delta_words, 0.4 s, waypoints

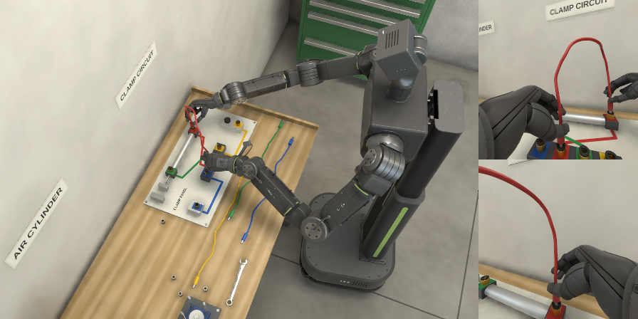R -200 1497 1090, -50 67 -55, -87 -35 36, 15, tips 13 27 105, 20 54 106, 5 53 106, -9 34 56, -18 33 50. L -127 1498 934, -39 67 63, 92 35 20, 14, tips 13 -26 104, 20 -52 105, 5 -53 105, -9 -34 55, -18 -33 50. Base. Camera 1600, -1 85 52, 100 1 0

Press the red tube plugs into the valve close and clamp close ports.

R left 2 tipaway 0 close 15t500508500i500491500m500492500r500500500l500500500 L left 2 close 14t500492500i500506500m500508500r500500499l500500500 B500500500
